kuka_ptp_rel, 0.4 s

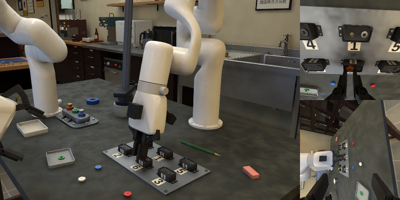R joints -17 48 40 87 31 66 -39, 593 -31 147, -32 78 -53, 43 -38 -82, 89. L joints 22 0 4 157 17 8 153, 415 169 53, 21 -15 -97, 59 81 0, 13. Camera 1095 346 390, -94 -21 -28, -21 98 -1

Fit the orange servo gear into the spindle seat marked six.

L: PTP_REL {A1 -0.61, A2 -3.91, A3 -0.16, A4 0.01, A5 -3.45, A6 3.95, A7 2.84}
L: GRIP(53.0)
